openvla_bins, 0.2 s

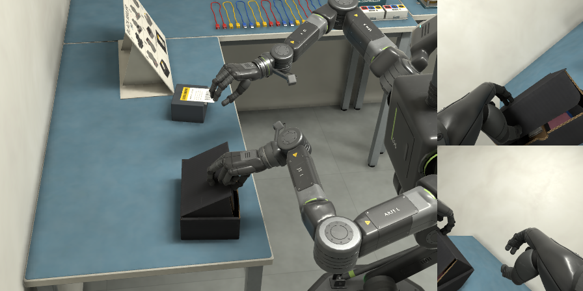R 6 -134 1625, -63 76 17, -60 -34 -73, 30, tips 15 25 124, 23 70 126, 6 69 125, -10 40 66, -21 39 60. L 14 98 1511, -41 71 57, 91 29 29, 49, tips 15 -13 124, 23 -77 125, 6 -77 125, -10 -40 65, -22 -39 59. Base. Camera 1175, 1 -77 -64

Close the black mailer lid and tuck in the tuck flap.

128 127 128 128 128 128 81 128 128 128 128 128 128 128 128 128 128 128 128 128 128 128 130 133 133 129 128 130 129 128 135 128 128 125 128 128 125 129 128 129 128 128 128 129 128 128 128
